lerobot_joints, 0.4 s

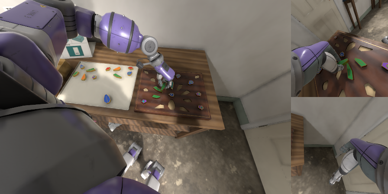R joints 122 93 -70 130 -100 85 -134, 401 -359 342, 1 0 -100, 99 -17 1, 96, tips 15 -12 123, 21 106 124, 4 106 125, -13 107 122. L joints 108 58 -108 107 106 -38 -45, 442 151 76, -1 0 -100, -20 98 0, 3, tips 15 -38 124, 15 -66 125, 7 -45 63, -10 -42 56. Torso joints 434. Base. Head 37 62. Camera 136 39 518, 38 29 -88, 61 -79 0
{"right_j1.pos": 122.4, "right_j2.pos": 93.4, "right_j3.pos": -70.5, "right_j4.pos": 130.1, "right_j5.pos": -100.3, "right_j6.pos": 84.6, "right_j7.pos": -134.0, "right_grip.pos": 100, "right_thumb_x.pos": 14.9, "right_thumb_y.pos": -12.0, "right_thumb_z.pos": 123.1, "right_index_x.pos": 21.1, "right_index_y.pos": 105.6, "right_index_z.pos": 124.2, "right_middle_x.pos": 3.9, "right_middle_y.pos": 106.3, "right_middle_z.pos": 125.3, "right_ring_x.pos": -12.5, "right_ring_y.pos": 106.7, "right_ring_z.pos": 121.6, "left_j1.pos": 108.1, "left_j2.pos": 58.3, "left_j3.pos": -108.1, "left_j4.pos": 106.5, "left_j5.pos": 106.1, "left_j6.pos": -37.7, "left_j7.pos": -44.9, "left_grip.pos": 3, "left_thumb_x.pos": 15.2, "left_thumb_y.pos": -37.7, "left_thumb_z.pos": 124.2, "left_index_x.pos": 14.8, "left_index_y.pos": -66.3, "left_index_z.pos": 125.3, "left_middle_x.pos": 6.7, "left_middle_y.pos": -44.9, "left_middle_z.pos": 63.0, "left_ring_x.pos": -9.9, "left_ring_y.pos": -42.4, "left_ring_z.pos": 55.8, "t1.pos": 434.2, "forward.pos": 0.0, "left.pos": 0.0, "turn_left.pos": 0.0, "pan.pos": 37.4, "tilt.pos": 61.8}

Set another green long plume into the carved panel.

{"right_j1.pos": 122.7, "right_j2.pos": 93.4, "right_j3.pos": -70.3, "right_j4.pos": 130.1, "right_j5.pos": -100.0, "right_j6.pos": 84.8, "right_j7.pos": -134.1, "right_grip.pos": 100, "right_thumb_x.pos": 14.9, "right_thumb_y.pos": -12.0, "right_thumb_z.pos": 123.1, "right_index_x.pos": 21.1, "right_index_y.pos": 105.6, "right_index_z.pos": 124.3, "right_middle_x.pos": 3.9, "right_middle_y.pos": 106.3, "right_middle_z.pos": 125.3, "right_ring_x.pos": -12.6, "right_ring_y.pos": 106.7, "right_ring_z.pos": 121.6, "left_j1.pos": 105.2, "left_j2.pos": 40.5, "left_j3.pos": -102.7, "left_j4.pos": 85.4, "left_j5.pos": 116.3, "left_j6.pos": -45.1, "left_j7.pos": -58.6, "left_grip.pos": 0, "left_thumb_x.pos": 17.4, "left_thumb_y.pos": -54.7, "left_thumb_z.pos": 117.5, "left_index_x.pos": 18.2, "left_index_y.pos": -48.7, "left_index_z.pos": 119.4, "left_middle_x.pos": 6.8, "left_middle_y.pos": -45.0, "left_middle_z.pos": 63.0, "left_ring_x.pos": -9.9, "left_ring_y.pos": -42.5, "left_ring_z.pos": 55.7, "t1.pos": 433.1, "forward.pos": 0.0, "left.pos": 0.0, "turn_left.pos": 0.0, "pan.pos": 37.3, "tilt.pos": 61.7}
